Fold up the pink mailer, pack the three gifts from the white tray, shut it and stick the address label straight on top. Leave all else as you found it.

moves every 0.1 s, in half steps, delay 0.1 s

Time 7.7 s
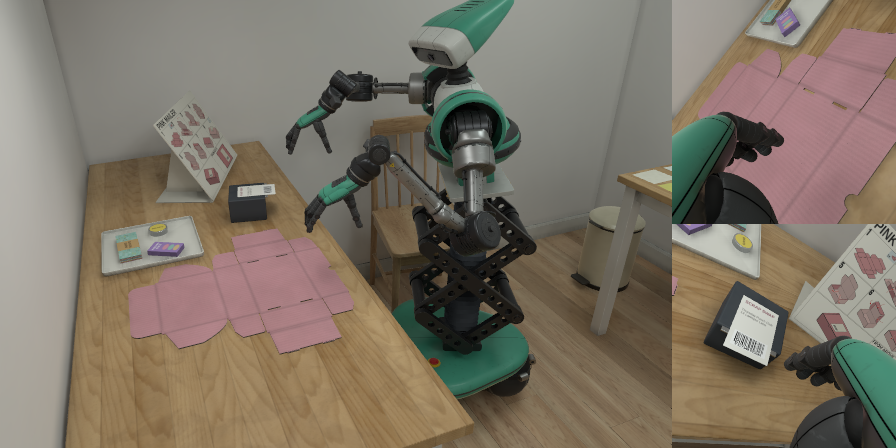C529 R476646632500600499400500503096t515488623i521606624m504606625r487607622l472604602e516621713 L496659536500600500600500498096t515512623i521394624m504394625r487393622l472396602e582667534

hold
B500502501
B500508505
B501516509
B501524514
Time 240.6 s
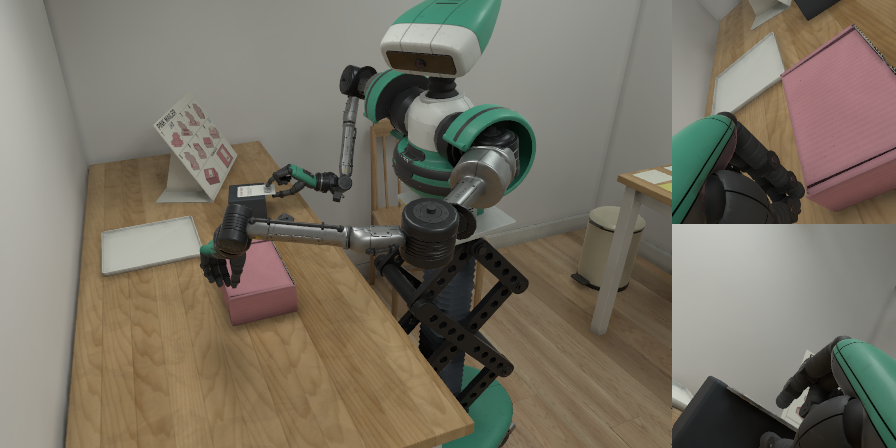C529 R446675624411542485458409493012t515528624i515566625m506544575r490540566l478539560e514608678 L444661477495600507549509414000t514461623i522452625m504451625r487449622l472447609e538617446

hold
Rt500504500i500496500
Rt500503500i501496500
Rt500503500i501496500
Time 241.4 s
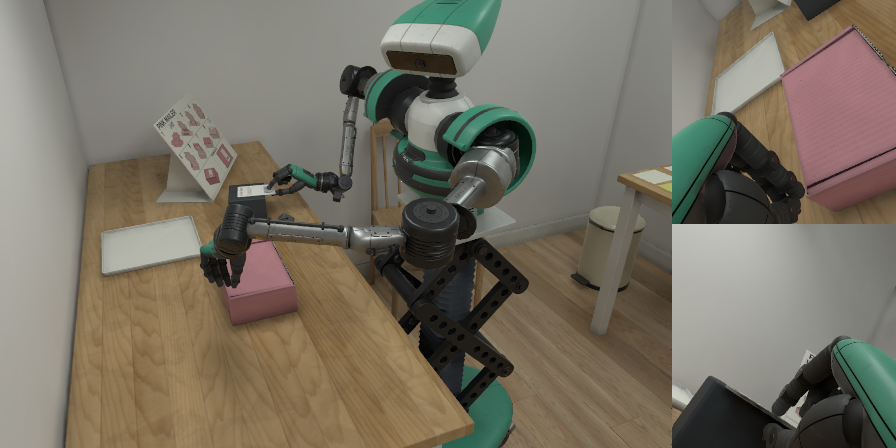C529 R446675624411542485458409493000t515535624i516557626m506544575r490540566l478539560e514608678 L444661477495600507549509414000t514461623i522452625m504451625r487449622l472447609e538617446

Rt500503500i500501500
Rt500503500
Rt500503500
Rt500503500
Rt500503500
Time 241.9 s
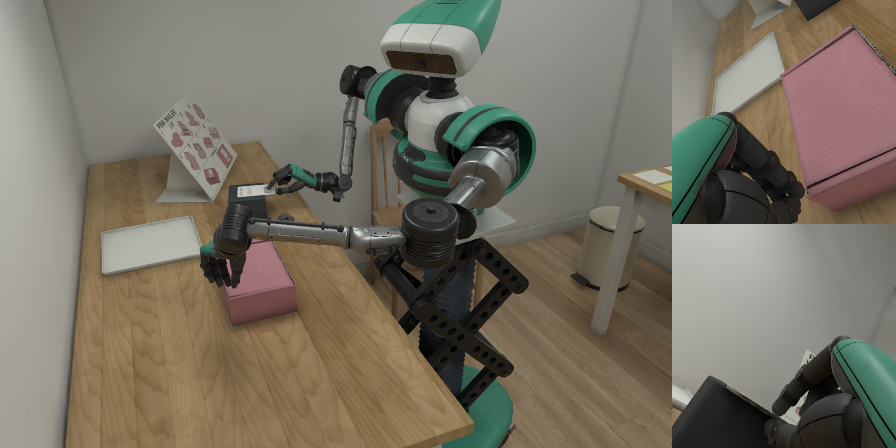C529 R446675624411542485458409493000t516539624i516558626m506544575r490540566l478539560e514608678 L444661477495600507549509414000t514461623i522452625m504451625r487449622l472447609e538617446

Rt499500500i500498500
Rt500506498i501491498m500500498r500500498l501500498
Rt501512495i502485494m500500497r500500497l501500497
Rt502515494i503483493m500500497
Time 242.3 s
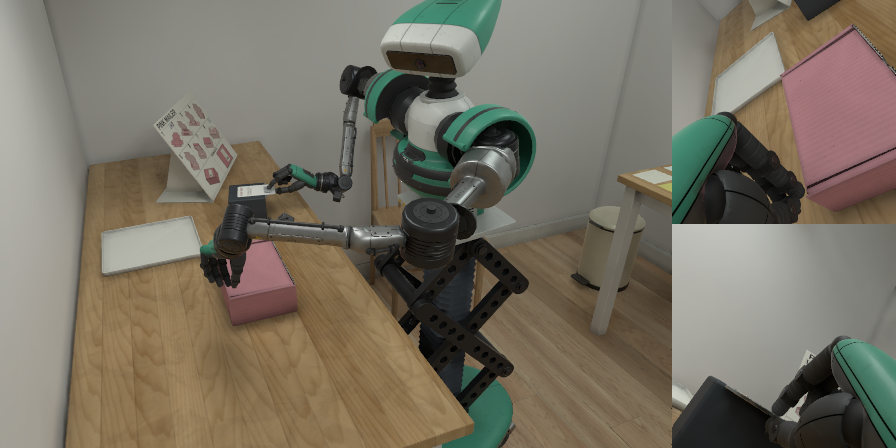C529 R446675624411542485458409493000t515541624i516557626m506544574r490540566l479539560e514608678 L444661477495600507549509414000t514461623i522452625m504451625r487449622l472447609e538617446

Rm500500497r500500497l501500497
Rm500500497r500500497
Rt501513495m500500497l501501498
Rm500500497r500500497l500500498
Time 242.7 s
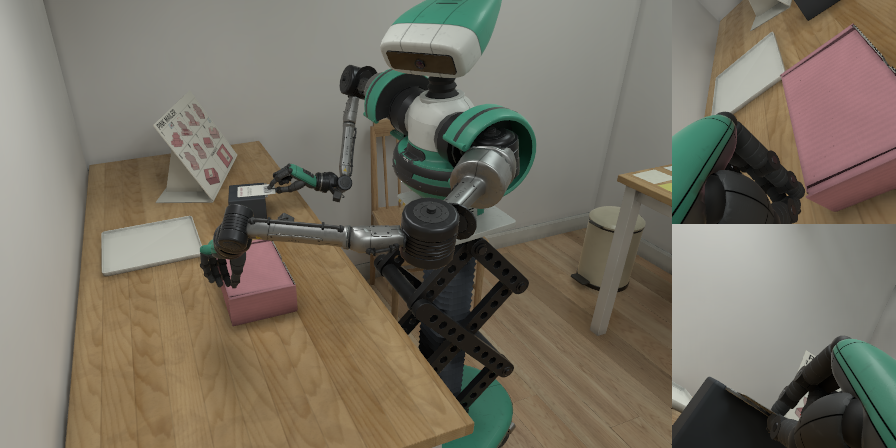C529 R446675624410542485459409493000t516543623i516555625m506544570r490540562l479539556e514608678 L444661477495600507549509414000t514461623i522452625m504451625r487449622l472447609e538617446

hold
R503502500m500500497r500501497l500500498
R510500501
R519496503m500500497r500501498l500501498
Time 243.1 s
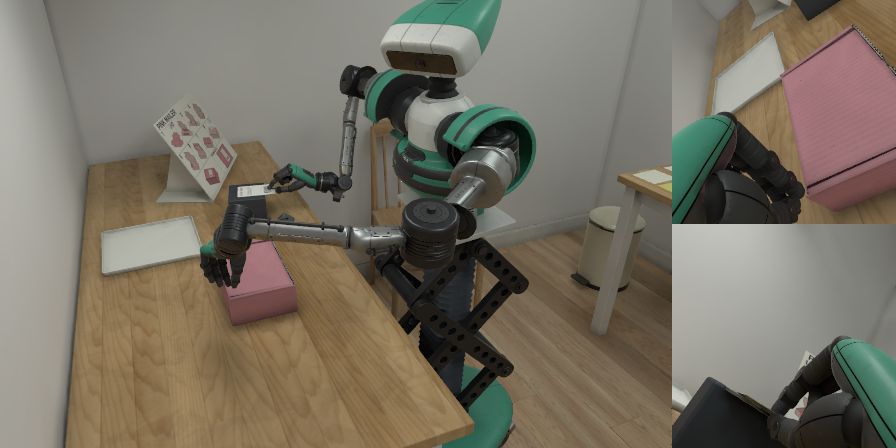C529 R446675624410542485459409493000t516544623i516555625m506544567r490540559l479539553e514608678 L444661477495600507549509414000t514461623i522452625m504451625r487449622l472447609e538617446

R529494503
R536492504
R532492506m500501498r500501499l500501499
R529490506
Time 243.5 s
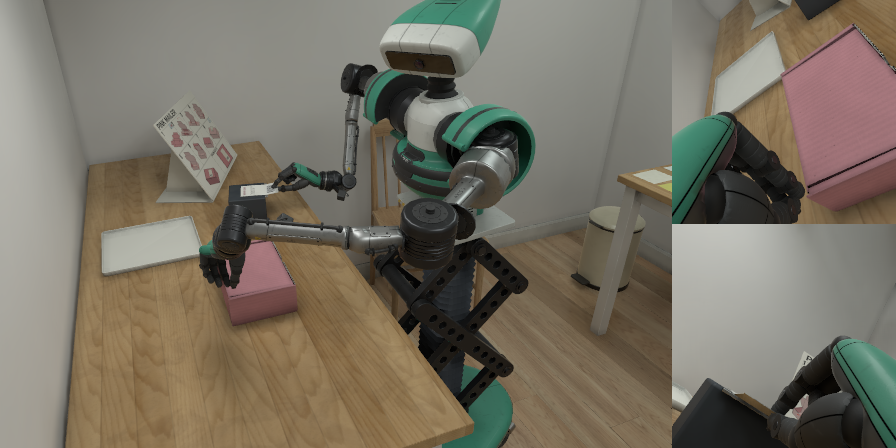C529 R450674624411542485458409493000t516544623i516555625m507544564r490541557l478540552e515606678 L444661477495600508549509414000t514461623i522452625m504451625r487449622l472447609e538617446

R540474508
R553452508500500503500i503484493r499502499l500501500
R546428507498500512500
R526416501497500519500
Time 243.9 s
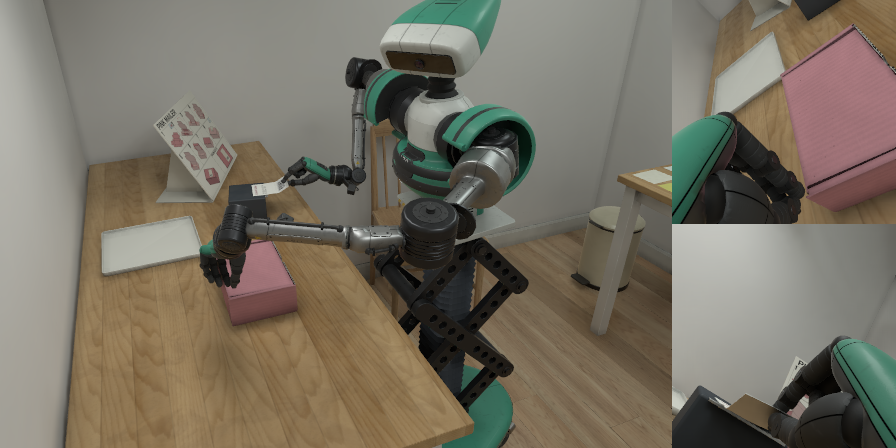C529 R458669626410542486458409493000t515545623i517554625m507545562r490542556l478541551e520600679 L444661477496600507549509414000t514461623i522452625m504451625r487449622l472447609e538617446

R499414492496500523500e531466503
R481422479496498520500
R462446458497496513500
R449472439499496504500
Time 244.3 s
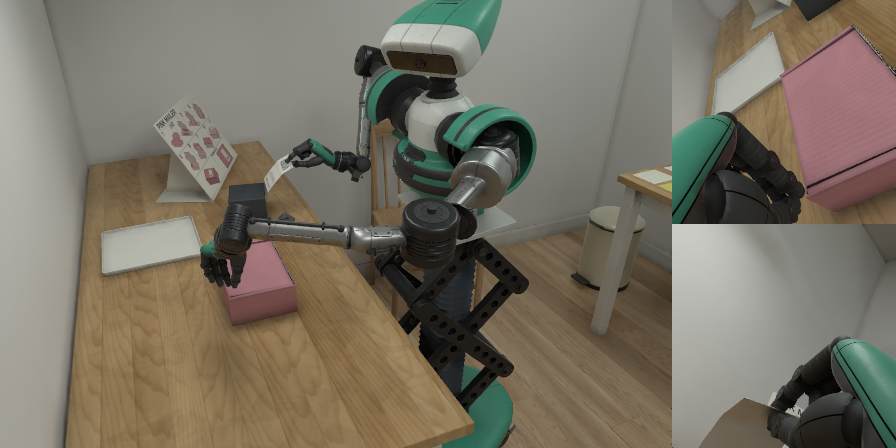C529 R460652625406530485471405495000t516544623i519554625m507545562r490543556l478542551e526593680 L444661477495600507549509414000t514461623i522452625m504451625r487449622l472447609e538617446

R441490427500494497500
R440494426501494496500t502512495i500485494
R441496424501494496500
R444496424502494494500
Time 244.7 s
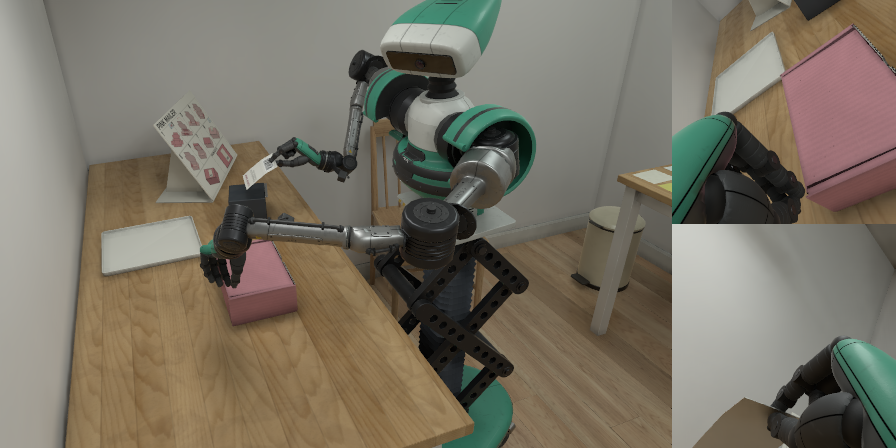C529 R449648611406529481471404494000t516544623i518554625m507545562r490543556l478542551e521599680 L444661477495600507549509414000t514461623i522452625m504451625r487449622l472447609e538617446

R452496420501494493500
R463498417502494494500
R479500410501492496500
R493500405502492494500
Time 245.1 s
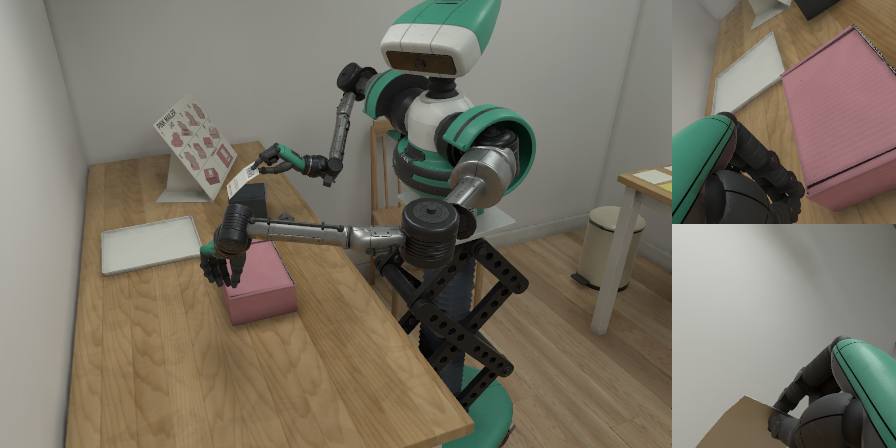C529 R439647595408533478468406492000t515544623i516554625m507545562r490543556l478542551e511609677 L444661477495600507549509414000t514461623i522452625m504451625r487449622l472447609e538617446

R500500403502492494500
R502500405502492494500
R503502406501492496500e443548452
R503500406501492496500
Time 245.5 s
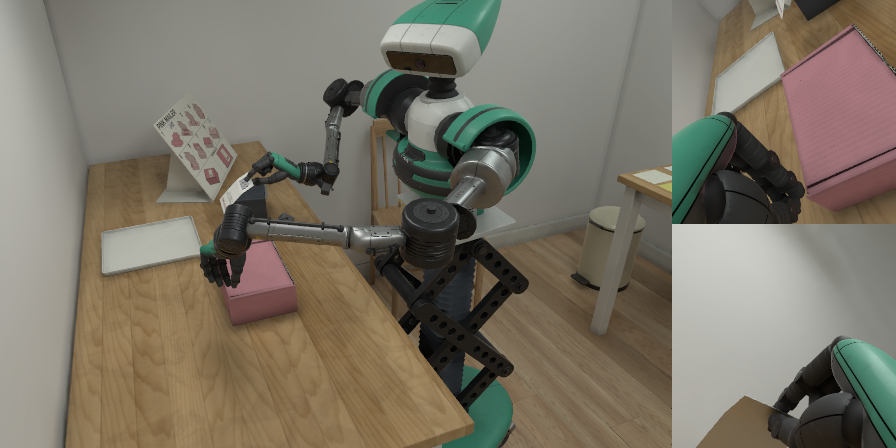C529 R438647576411536474465407489000t515544623i516554625m507545562r490543556l478542551e500620670 L444661477495600507549509414000t514461623i522452625m504451625r487449622l472447609e538617446

R505500407501492496500
R508502407501494496500
R512504405 Li500499500
R514504405501498498500t504513495e453546416
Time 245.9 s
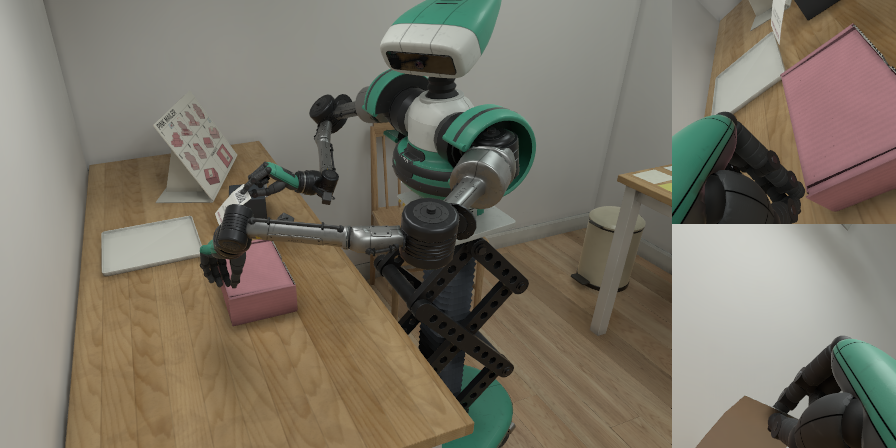C529 R439648557413539470463408487000t515544623i516554625m507545562r490543556l478542551e490629658 L444661477495600507549509414000t514461623i522452625m504451625r487449622l472447609e538617446

R516504406e458540413
R516504406501500498500e465538411
R516504406501500496500e473538407
R516504406e479534407
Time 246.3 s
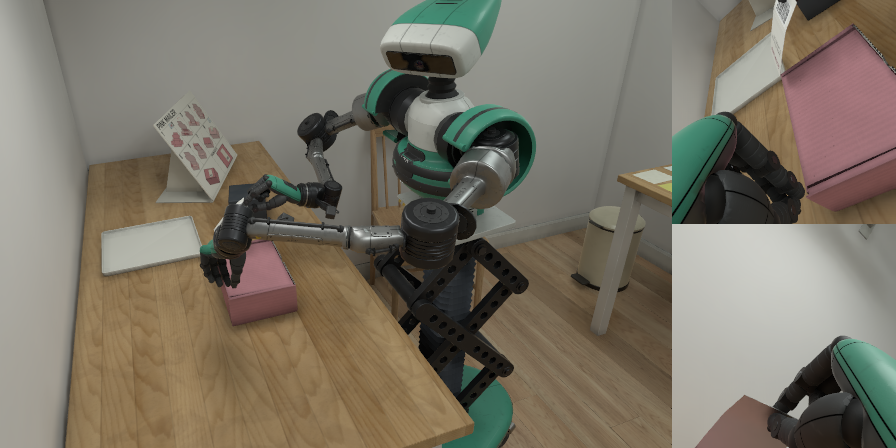C529 R442649538414540470462408486000t515544623i516554625m507545562r490543556l478542551e481639640 L444661477495600507549509414000t514461623i522452625m504451625r487449622l472447609e538617446

R516504406e486530408
R515504414e492526413
R511502444501500498500
R505500478
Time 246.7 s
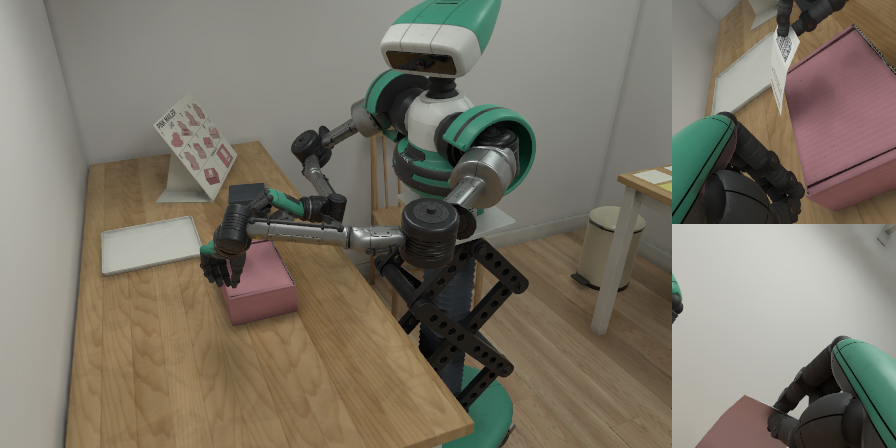C529 R445650519414542470461409486000t515544623i516554625m507545562r490543556l478542551e478645621 L444661477495600507549509414000t514461623i522452625m504451625r487449622l472447609e538617446

hold
Li500498500
hold
hold
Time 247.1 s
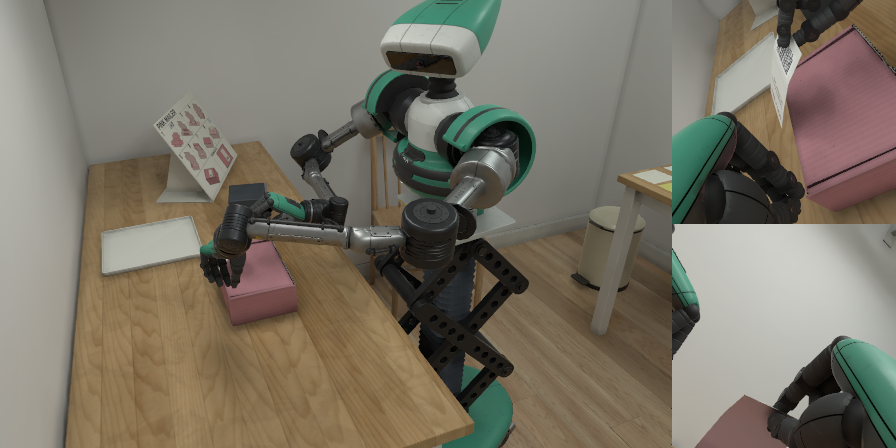C529 R446650516414543470460410486000t516544623i516554625m507545562r490543556l478542551e478646618 L444661477495600507549509414000t514461623i522452625m504451625r487449622l472447609e538617446

R512504502494502498500
R522508505487506497500
R529512506484508494500
R526514506485508496500
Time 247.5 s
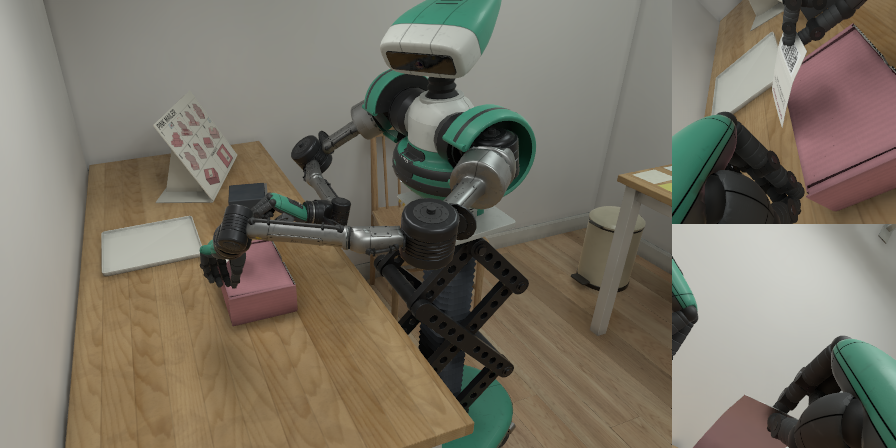C529 R448651517415542470459410490000t516544623i516554625m507545562r490543556l478542551e479647617 L444661477495600507549509414000t514461623i521452625m504451625r487449622l472447609e538617446

R517520504490506497500
R506526502
R506528502
R513526503e504504498 L498500509
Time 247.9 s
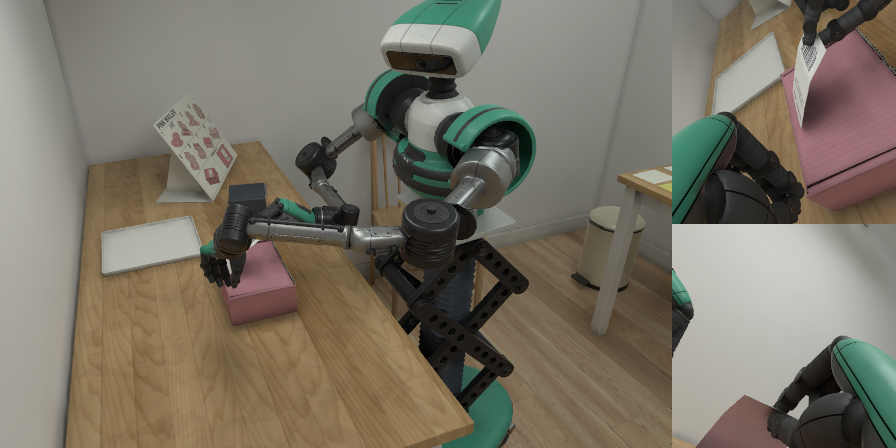C529 R451655518414542470456410499000t516544623i516554625m507545562r490543556l478542551e482651616 L444661477495600507549509414000t514461623i521452625m504451625r487449622l472447609e538617446

R518526507 L492504543
R518524507 L487510583
R515526507 L482516608500502500500t500498499
R513526506 L480516611e464504530
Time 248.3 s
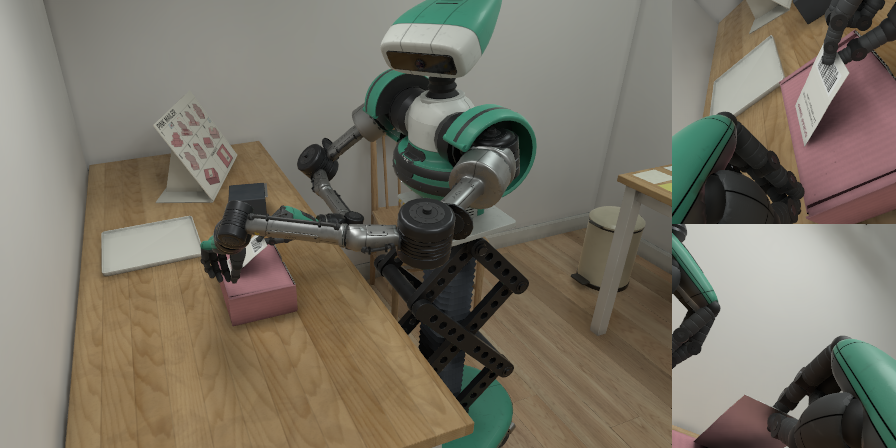C529 R454660518414542470456410498000t516544623i516554625m507545562r490543556l478542551e483653616 L443662485496600508549509414000t514461623i521452625m504451625r487449622l472447609e536617447

R512528505 L480524608e462504533
R510528503 L481532597e465510536
R507518501 L490538562e478516526
L495534525
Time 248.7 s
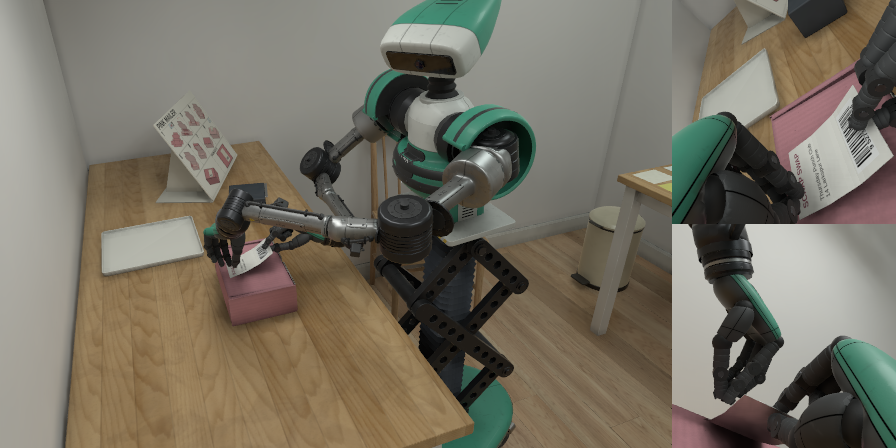C529 R457666520414542470456410498000t516544623i516554625m507545562r490543556l478542551e485655616 L438667506496600507549508413000t513461623i521452625m504451625r487449622l472447609e528619454

L499530502
L501528498
L501518498i501498501
L501512498t501494499i501500500m500501500
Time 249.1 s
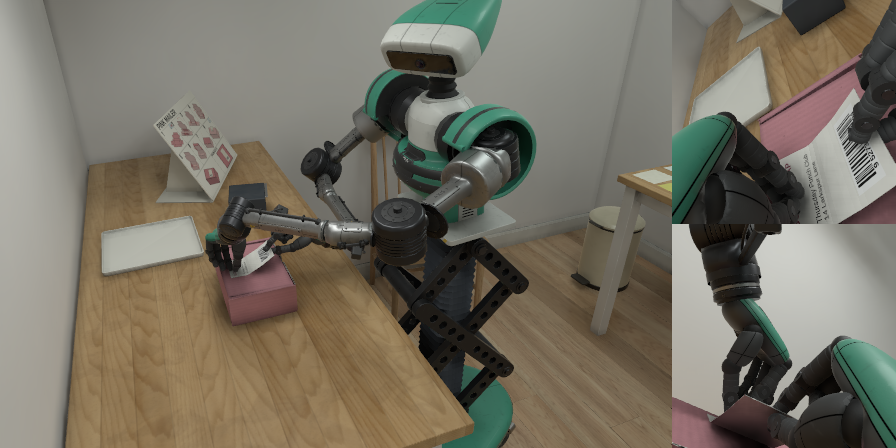C529 R457666519414542470456410498000t516544623i516554625m507545562r490543556l478542551e485655616 L438673509496600508549509413000t514461622i521452625m504451624r487449622l472447609e527622456

L501498498t503481493i499508496m500504498
R499500502 L504482501t505468484i498516491m501508496
R502508501 L515472504t506466480i497519490m501510495
R504516501 L528472508i498519489
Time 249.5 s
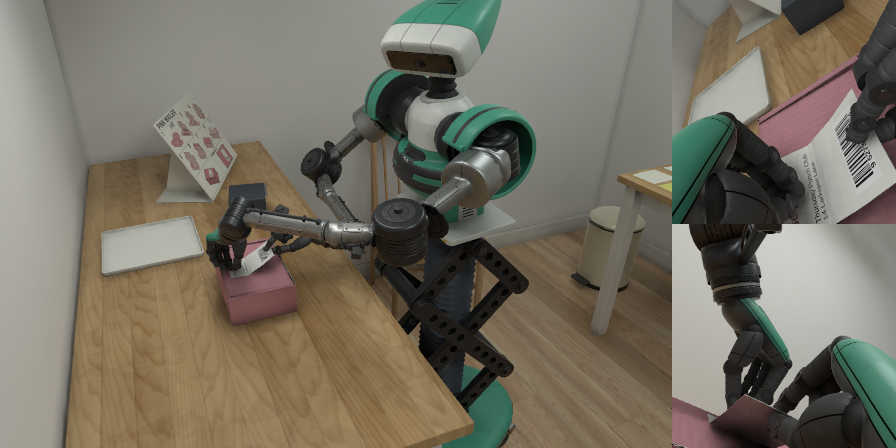C529 R457667519414542470456410498000t516544623i516554625m507545562r490543556l478542551e485655616 L438672510496600507549508413000t513455621i521451625m504451625r487449622l472447609e527621456

R504514501 L538482511t507470482i500521489
L539490512t507470482
L526508509t508470482
L512526505e507504495
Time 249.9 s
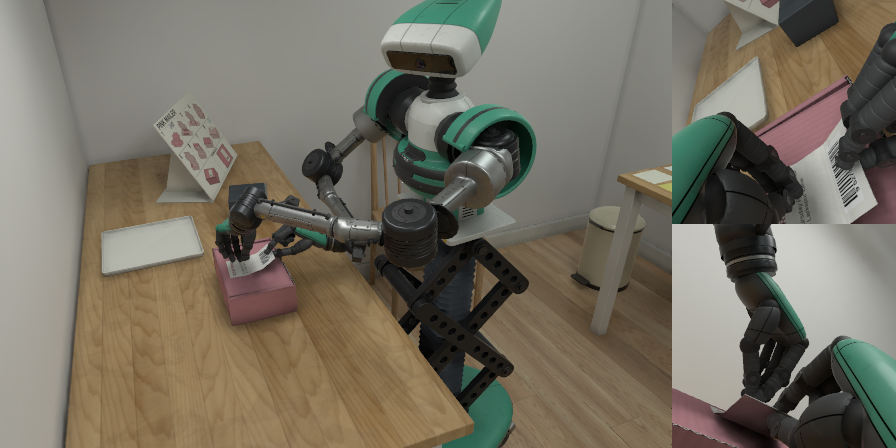C529 R457669520414542470456410499000t516544623i516554625m507545562r490543556l478542551e486656616 L444668512495600507549509413000t513453621i521451625m505450625r487449622l472447609e531620452

L502538501t507471482
L497534500t505477487i499516493m500509495
L500524500t504485492i500511496m499506497
Lt503493495i501505498m499503498
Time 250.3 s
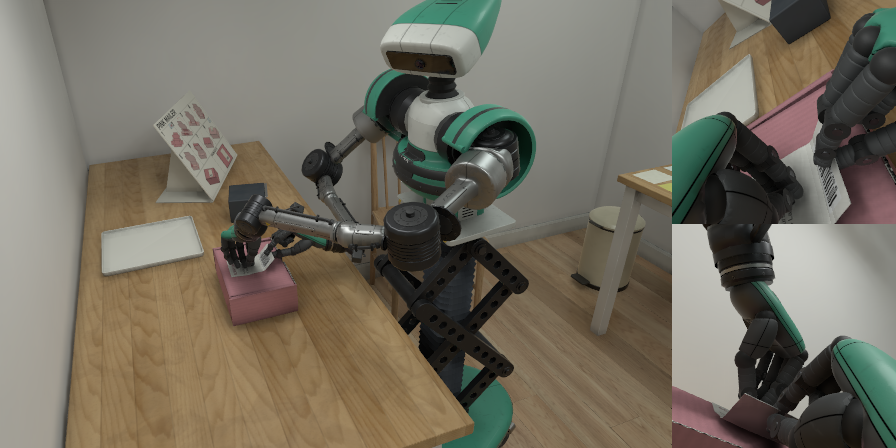C529 R457669520414543471456410498000t516543624i516553625m507545562r490543556l478542551e486656616 L446673512495600508549509413000t512453621i520452624m504450625r487449622l472447609e532621451

Lt502501499i501501500m500501500
Lt500506501i499496501m500498501
Lt500505501m500498502
Rt502508497i501493497 Li501497501
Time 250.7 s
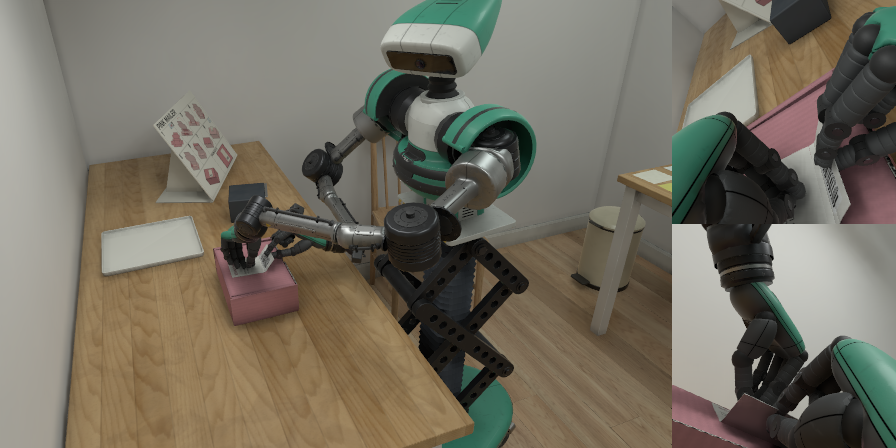C529 R457669520414543471456410498000t516543624i516553625m507545562r490543556l478542551e486656616 L446673512495600508549510413000t513457621i522452625m503451624r487449622l472447609e532622451

Rt500501500i500501500
Rt500499500 Lt502487495i500505498m500501500
Rt500499500i500502500 Lt505473487i498513493m501506497
Rt501499499i500502500 Lt506468482i497518490m501508496
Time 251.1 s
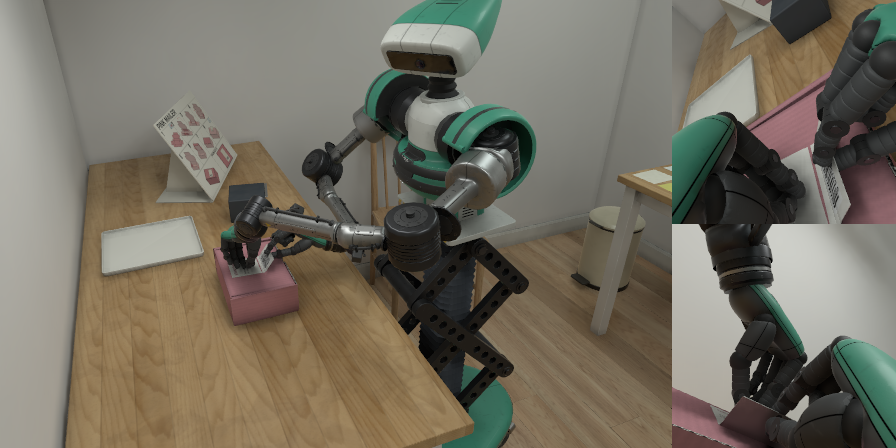C529 R457669520414542470456410498000t515540625i516554625m507545562r490543556l478542551e486656616 L445673513495600508549510413000t513457620i523452625m503451624r487449622l472447609e532622451

Rt501499499i500503500 Lt507470483
Rt501492499i499509500m500499504r500498504l501498502
Rt501491499r500499503l500499503 L500514497i501518490m503509496
Rt501491500m500499508r500498507l501498505 Lt507475485i501516492m502508497
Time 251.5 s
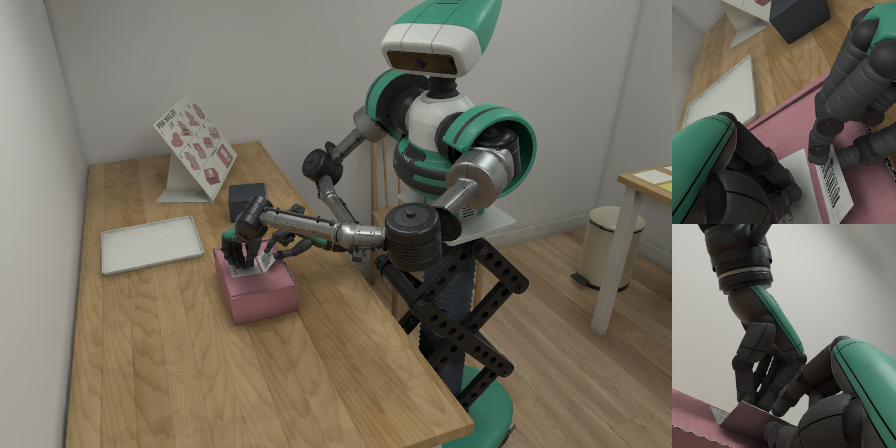C529 R457669520414542470456410499001t515536624i516558625m507545563r490543557l478542551e486656616 L446673513495600508549509413000t511452620i519453624m502451624r487449622l472447609e532622451

Rt501493500i499502501m500500505r500500504l500499504 Lt506482490i500511495m502506498
R504500501r500500504 Lt504490494i502506498m501504499
R513498503m500500502r500500502l500500502 Lt503498498i503502500m501501501
R523498506m500500502r500500502 Lt501506501i503498501m500499502
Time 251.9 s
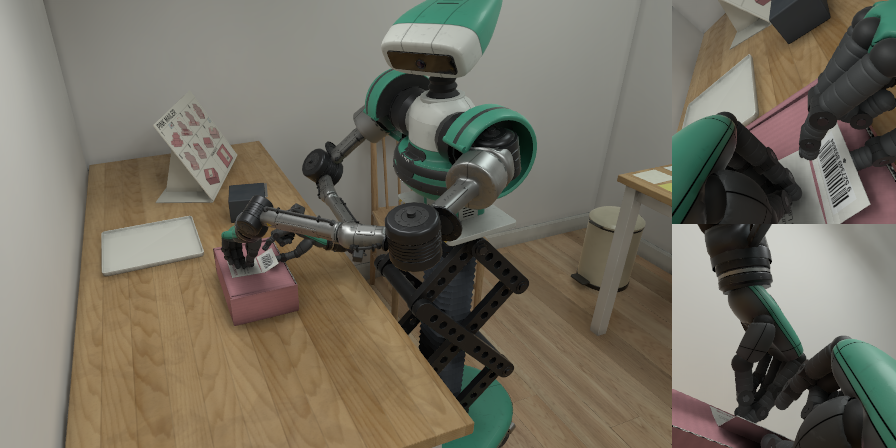C529 R458669520414542471456410498013t514526624i515564626m507544570r490541563l478540557e486656616 L446673512495600508549509413000t511453620i520452625m502450624r487449622l472447609e532622451

R531496510t501501501m500500502l501500502 Lt500506501i501496501m500498502
R535494511t501502500m499500502r500500501
R535494511t500503500r500499501 Lt500503501i501496501m499496503
R534494510t500505499m500500502e513512506 Lm499495503
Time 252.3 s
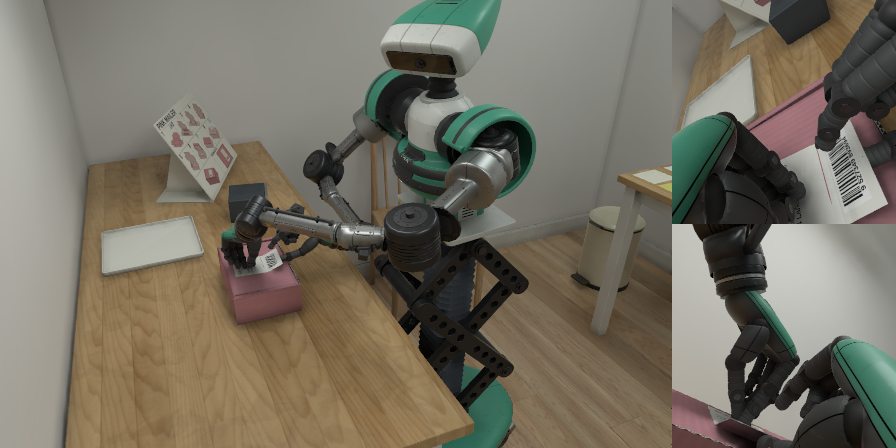C529 R462668521414542471457410498015t516524625i515564626m506544573r490541565l478540559e487657617 L446673513495600508549509413000t513458620i523453625m503453623r487449622l472447609e532622451

R531494510t499506499r500499501e518516510 Lt500503500
R525492508e516514509
R510498503t499501500
R500500500 Lt500503501
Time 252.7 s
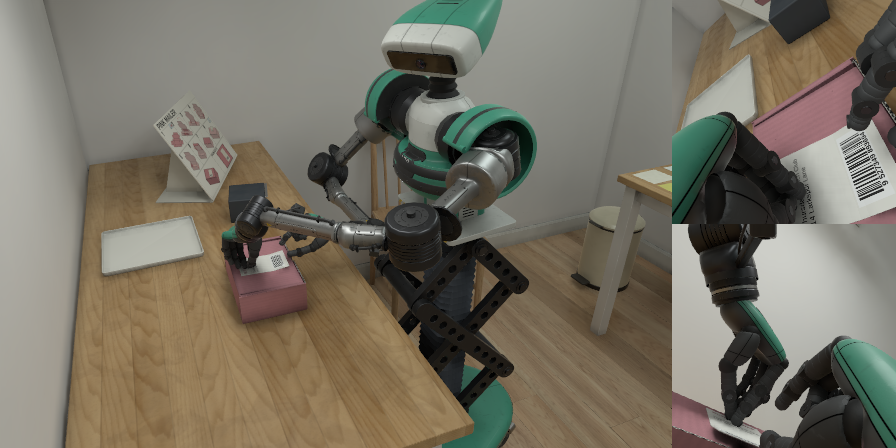C529 R468667523414542470456410498009t516529624i515564626m507544574r490540566l479540559e490660618 L446673513495600508549509413000t513458620i523453625m503453623r487449622l472447609e532622451

hold
Lm498494504
hold
hold
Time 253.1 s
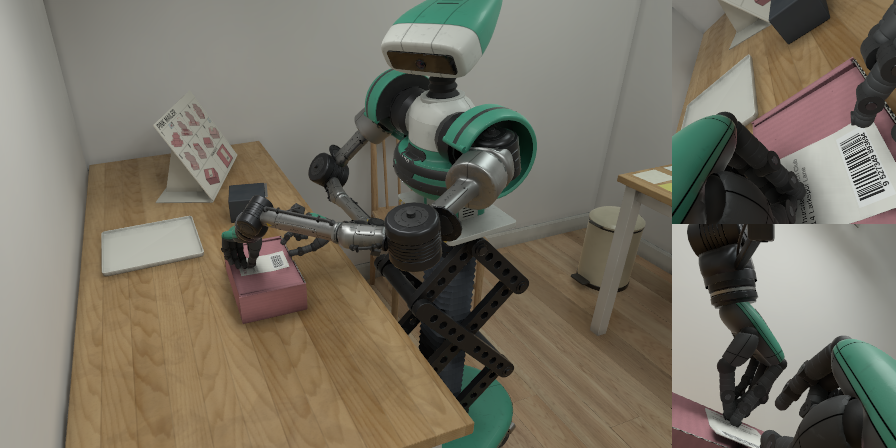C529 R468667524414542470456410498010t515529624i515564626m507544574r490540566l479540559e490660618 L446673513495600508549509413000t513459620i523453625m503453623r487449622l472447609e532622451

R496502499 Lt501502501
hold
R496502499
R497502497
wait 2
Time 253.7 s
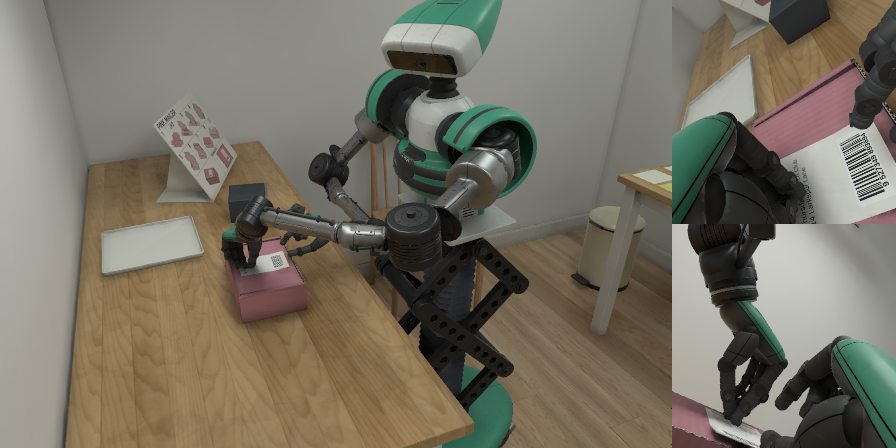C529 R468667523414542471456410498010t515529624i515564626m507544574r490540566l479540559e490660618 L446673513495600508549509413000t513459620i523453625m503453623r487449622l472447609e532622451

R490486528508492491500t500498500i500502500 L498506496i502494502
R479470556515484482500t500492500i500508500 L498498496t500507501i502490502m498489504r500495500l499495501
R471462572519478477500t500487500i500513500 L498490499t500516502i502481504m499479505r500485501l499489501
R469464571518478476500t500488500i500513500e484418615 L499482502t500520502i501478503m499476503r500482500l500481501
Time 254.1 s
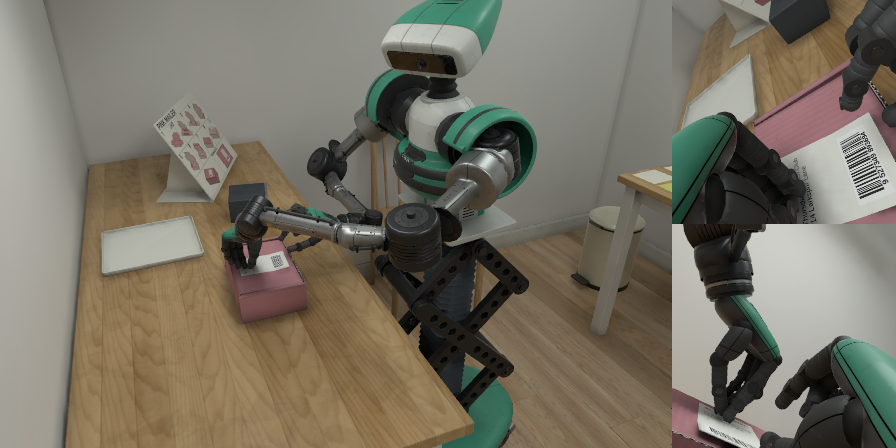C529 R466665528418549469451413491014t515526624i515567626m507544575r490540566l479540559e488656626 L446673512495600508549509413000t514462621i524449626m503451624r487448622l472446609e532621451

R463470568516478477500e493406614 L499480502498502499500i500481501m500484500r501489499
R455474566518480479500e508398611 L496484502497502497500t501507501i499488499m501492498r500491499l501490499
R442484563518480479500e523394606 L492492504494504498500i498492498
R433488561519478477500 L489496504493506496500i498497498m501499500
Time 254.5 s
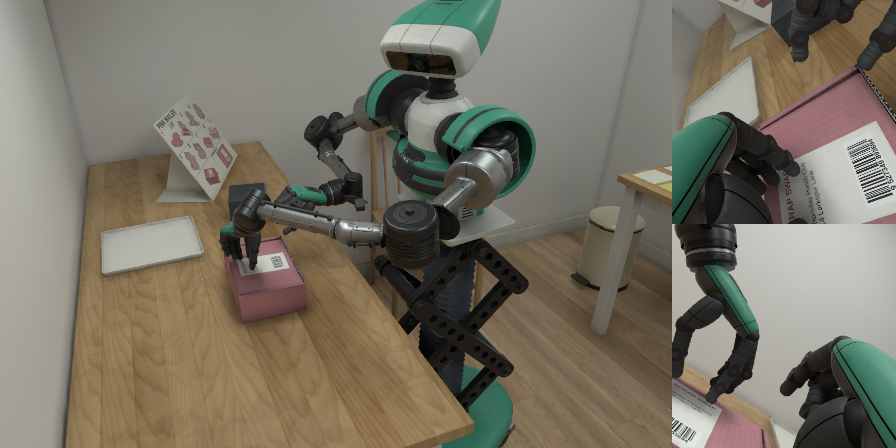C529 R459660542433565464441424473032t515515624i515579626m506544575r490540566l479540559e487638650 L445670512496600507548508413037t514481623i524429628m502427626r488431622l472427610e531620452

R433488567518478476500 L488500505491508495500t500499501i499500499m501500500r500499500l500499500
R441480570518480476500 L489502504491508495500i499502499m501501500
R445480572518480476500 L493510502
R443482567518478479500 L497520500t501499500
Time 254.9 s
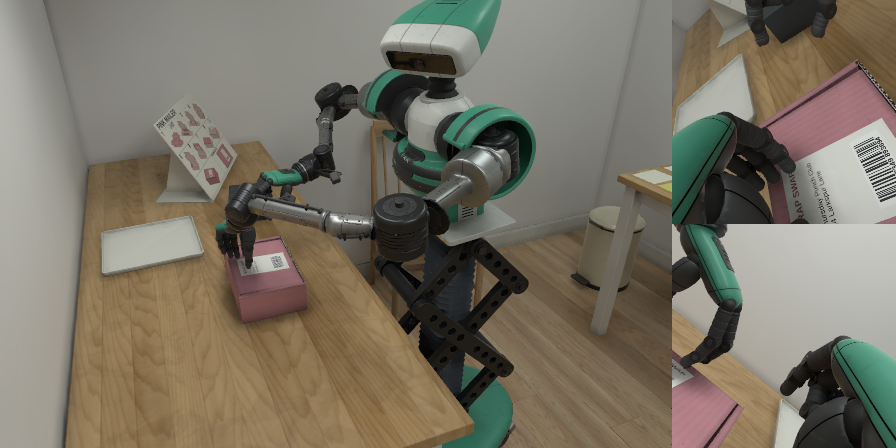C529 R447657555449579465436439454032t515515624i515580626m506544575r490540566l479540559e496618667 L443669513500600501544501410039t514480624i522427626m503426626r487427622l472425609e527618455

R446486562515480479500 L498524499i500501499m500501499
R449488554514482480500 L500522500t501499500
R461488540510486485500 L500518500t500499501
R478494520505492491500 Lt500500501
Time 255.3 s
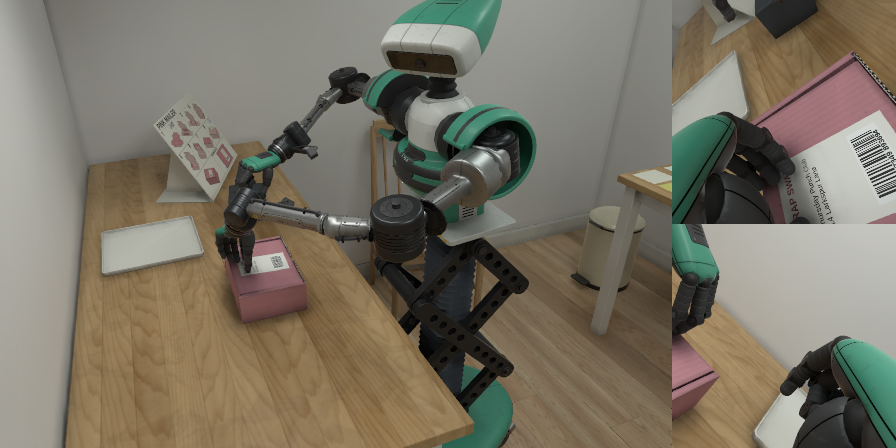C529 R437654568466589469435454439032t515515624i515580626m506544575r490540566l479540559e505609674 L443672513500600501543501410036t515480624i521428625m504428625r487427622l472425609e526620457

L501508498498500499500t501494500i499503500m500501500
L501490498t501487498i499507499m501503500
L507478501t502485497m501504499
L525476508t500504500i500497500m500499500e514484480
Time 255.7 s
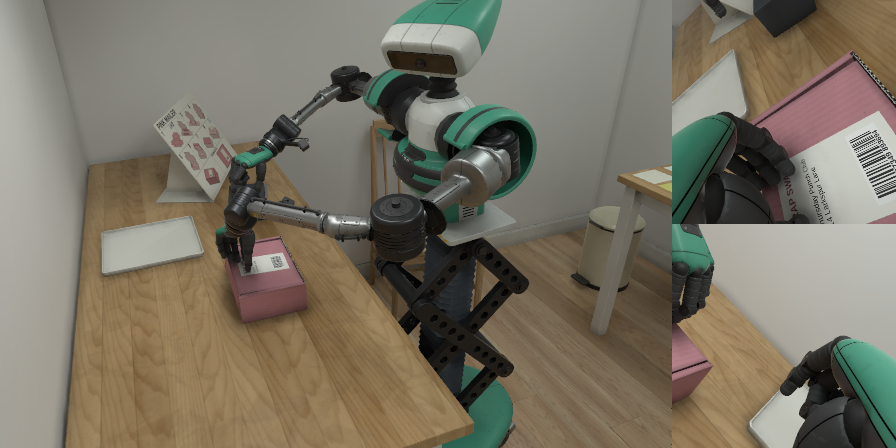C529 R434654571470591470436458436032t515515624i515580626m506544575r490540566l479540559e506608674 L443672513500600499543499410029t515474624i521431625m504429625r487427622l472425609e526619457

L541488513t499510502e521484475
L550496516e525492474
L541502513
R500500500 L522516508
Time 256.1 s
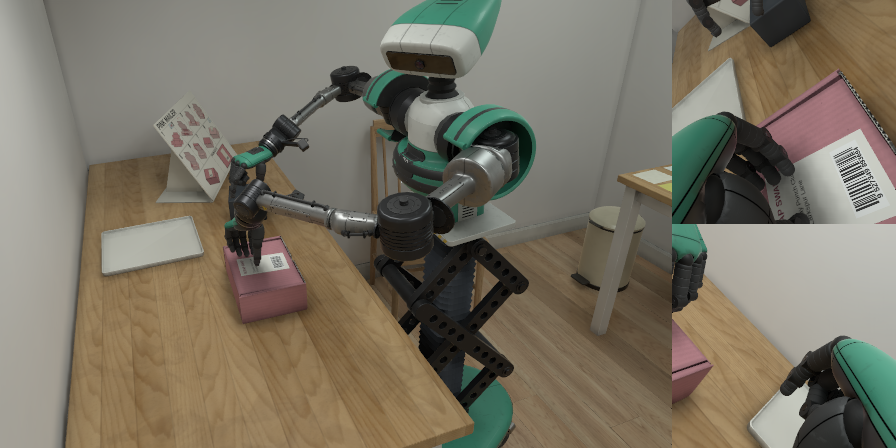C529 R434654571470591470436458436032t515515624i515580626m506544575r490540566l479540559e505608674 L449669515500600500543500410034t515477624i521428625m504428625r487427622l472425609e530617452

L506524502
L500528500
L500522500
hold
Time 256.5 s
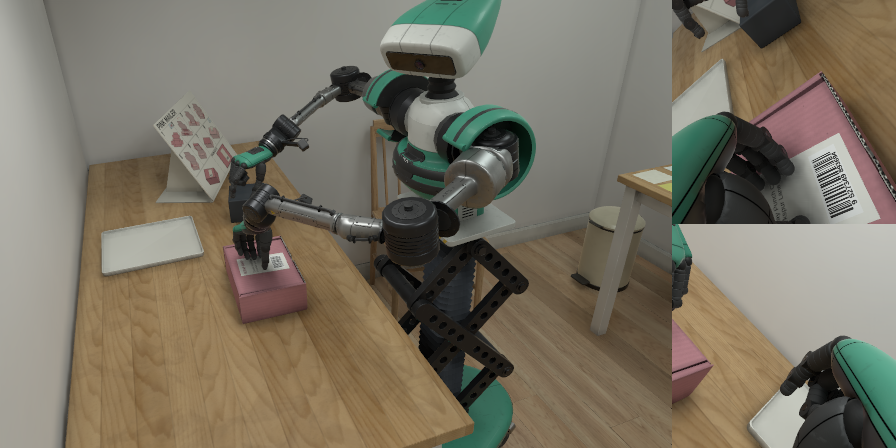C529 R434654571470591470436458436032t515515624i515580626m506544575r490540566l479540559e506608674 L452673516500600500544500410035t515479624i521428625m504428625r487427622l472425609e531619451

L504506501
L509486502
L523474506
L545474515t501500500
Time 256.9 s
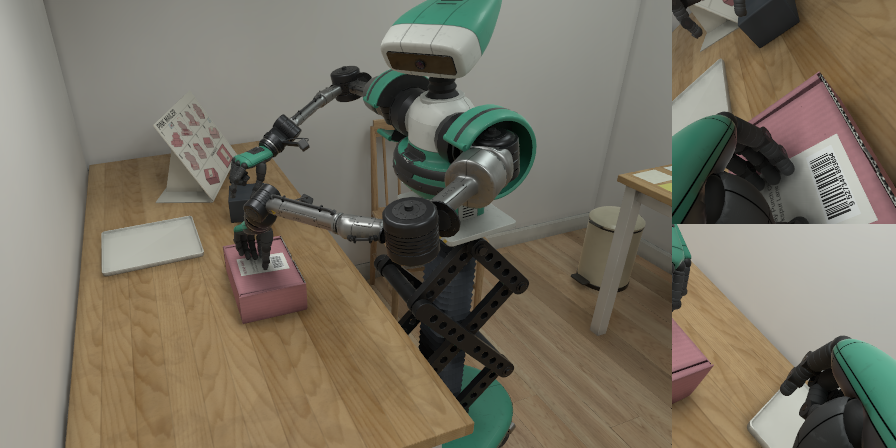C529 R434654571470591470436458436032t515515624i515580626m506544575r490540566l479540559e506608674 L453672517500600499543499410035t514479624i521428625m504428625r487427622l472425609e531618451

L553494518
L534512510
L510524503e504502498
L500528500
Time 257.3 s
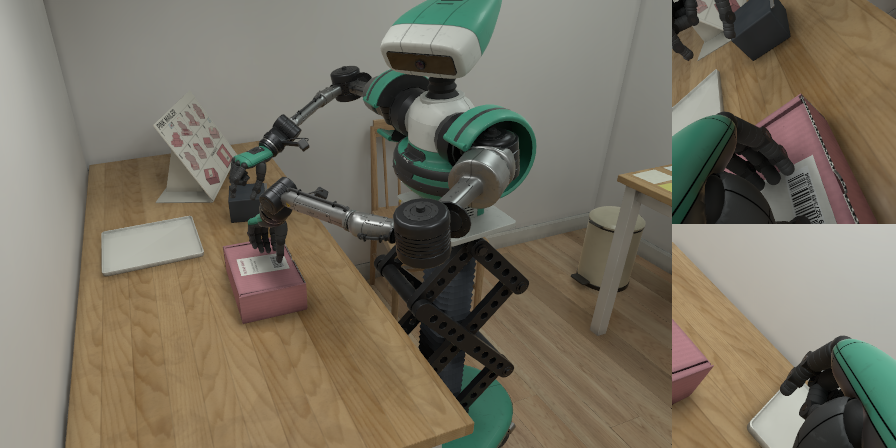C529 R434653571470591470436458436032t515515624i515580626m506544575r490540566l479540559e506608674 L461670520500600500543500410035t515478624i521428625m504428625r487427622l472425609e536618447

L497522500
hold
L503494497
L505456488502498501500
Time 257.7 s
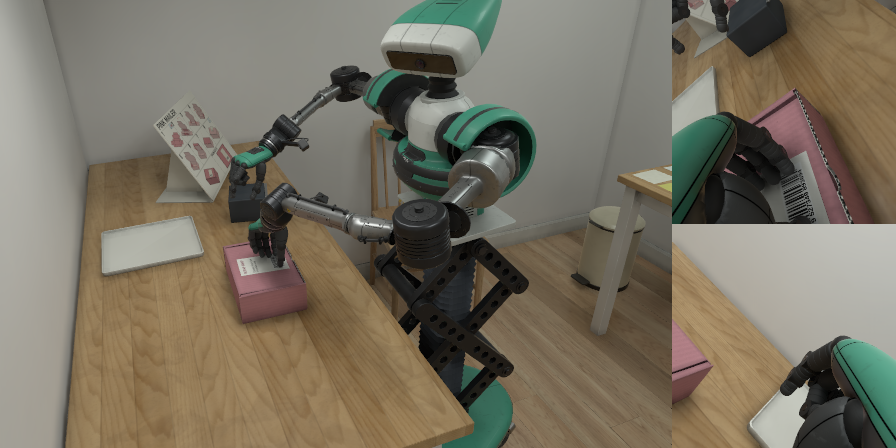C529 R434653571470591470436458436032t515515624i515580626m506544575r490540566l479540559e505608674 L461673520500600500544500410036t515479624i521428625m504428625r487427622l472425609e535618448

L509430468505492504500
L517434436508486506500
L529460409510480506500
L532472396512478507500e598490452
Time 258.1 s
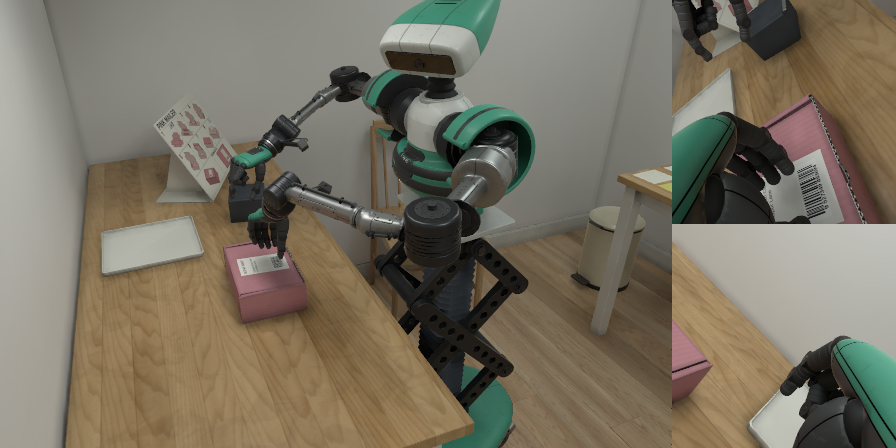C529 R434654571470591470436458436032t515515624i515580626m506544575r490540566l479540559e505608674 L462663514497600502548503412035t515479624i521428625m504428625r487427622l472425609e542615443

L531478395512478507500e599488460
L529480397512478507500
L531482398512476507500
L531482398512476507500
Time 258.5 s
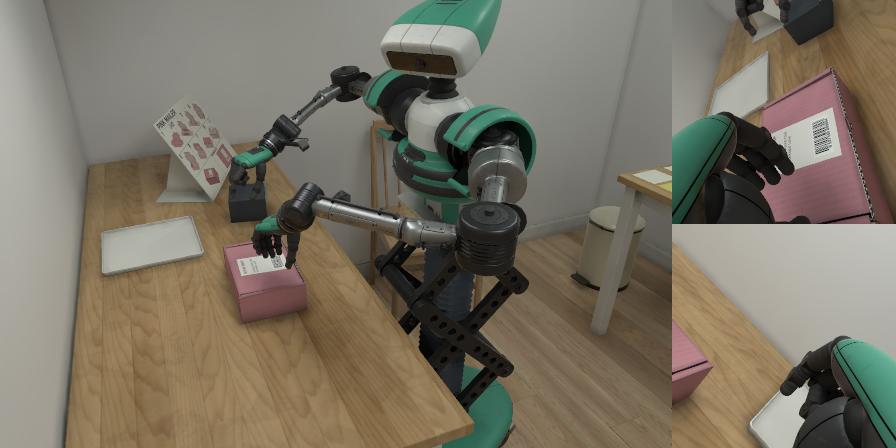C529 R434654571470591470436458436032t515515624i515580626m506544575r490540566l479540559e506608674 L469658493491599510560513421035t515479624i521428625m504428625r487427622l472425609e562613435

L532482396510478506500
L529482397511478509500
L525484414509482508500
L513490453
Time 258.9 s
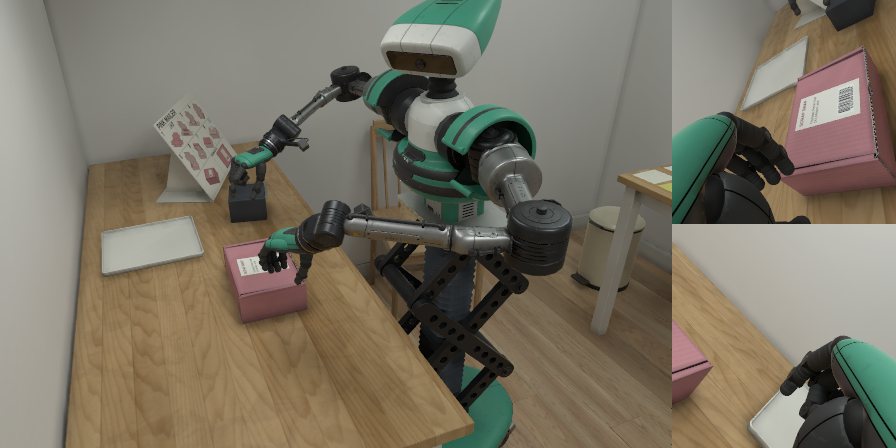C529 R434654571470591470436458436032t515515624i515580626m506544575r490540566l479540559e506608674 L475654473482597515571523434035t515479624i521428625m504428625r487427622l472425609e580612433

L503498487
L499500502498500499500
hold
hold
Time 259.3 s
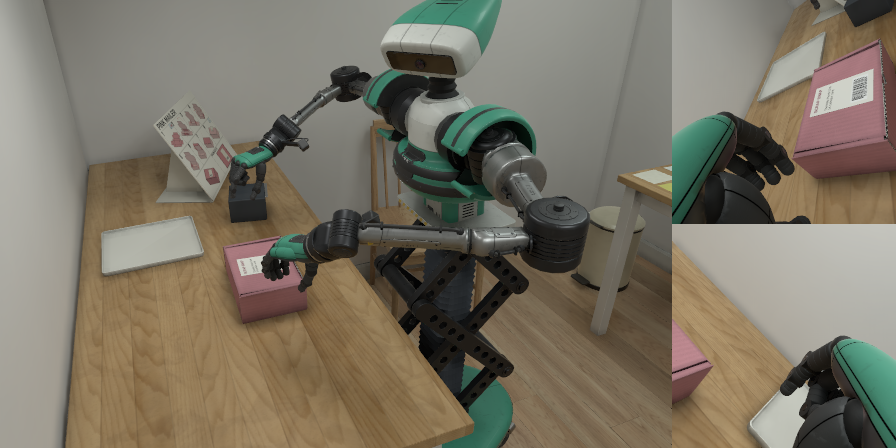C529 R434654571470591470436458436032t515515624i515580626m506544575r490540566l479540559e506608674 L477653467480597517573526437035t515479624i521428625m504428625r487427622l472425609e585611433

hold
hold
hold
R502498501
hold
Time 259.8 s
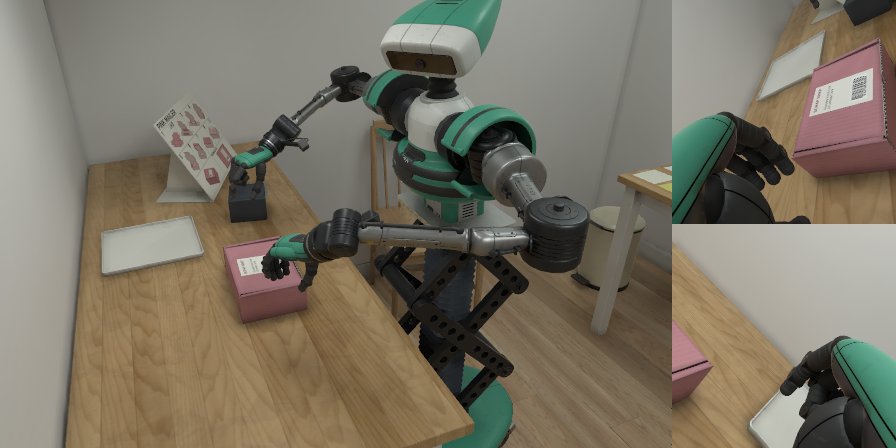C529 R434654571470591470436458436032t515515624i515580626m506544575r490540566l479540559e505608674 L477653467480597516574526437035t515479624i521428625m504428625r487427622l472425609e585611433

R503498500
hold
hold
hold
